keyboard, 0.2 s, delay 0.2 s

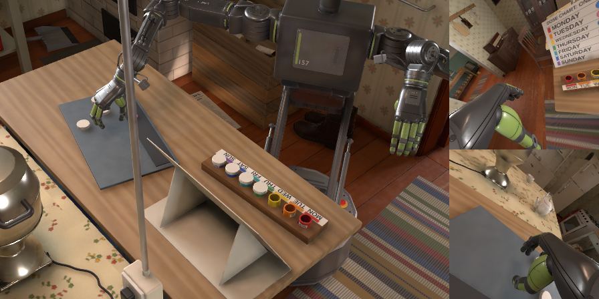R -315 1184 1440, 0 100 1, -86 1 -51, 51, tips 15 13 124, 23 80 125, 6 80 125, -10 40 66, -21 39 59. L 493 977 1163, 0 100 0, 26 0 96, 96, tips 15 12 123, 21 -106 124, 4 -106 125, -13 -107 122, -28 -104 102. Base. Camera 1262, 3 67 74, 100 -4 0

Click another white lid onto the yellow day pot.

R> a34 f2 w17 e1 x1
